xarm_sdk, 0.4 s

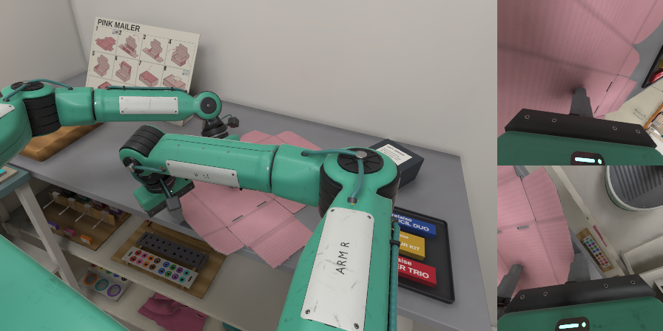R 468 159 873, 20 -8 -98, -93 31 -22, 0. L 646 124 866, -16 -51 -85, -9 -85 52, 0. Base. Camera 99 -220 1423, 69 38 -61, 51 -86 4
right.set_servo_cartesian([468.4, 159.3, 873.4, -167.6, -0.5, -108.8])
right.set_gripper_position(0)
left.set_servo_cartesian([645.6, 124.2, 866.2, 148.3, 5.0, -9.4])
left.set_gripper_position(0)
base.move(0.0, 0.0, 0.0)

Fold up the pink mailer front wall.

right.set_servo_cartesian([484.4, 154.3, 895.5, -155.2, -0.4, -109.1])
left.set_servo_cartesian([643.4, 124.6, 856.8, 148.8, 5.7, -9.5])
